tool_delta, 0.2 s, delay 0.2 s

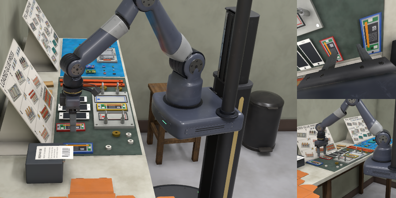R -213 846 1495, 1 100 0, 14 0 -99, 62. Base. Camera 900, 3 44 90, 100 -7 0

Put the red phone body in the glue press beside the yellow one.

R492444517500500498502 B500500500
